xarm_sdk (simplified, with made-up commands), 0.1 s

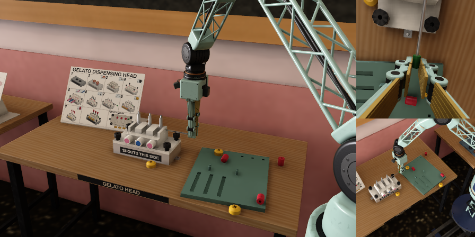R 614 -555 129, -1 0 -100, -1 -100 0, 14. Base. Camera 206 712 765, 32 -86 -40, -93 -36 2
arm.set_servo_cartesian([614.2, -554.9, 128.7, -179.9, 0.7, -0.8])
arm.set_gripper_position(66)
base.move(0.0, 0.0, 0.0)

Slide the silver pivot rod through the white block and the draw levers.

arm.set_servo_cartesian([631.2, -555.6, 128.7, -180.0, 0.3, -0.8])
arm.set_gripper_position(41)
base.move(0.1, 0.0, 0.0)
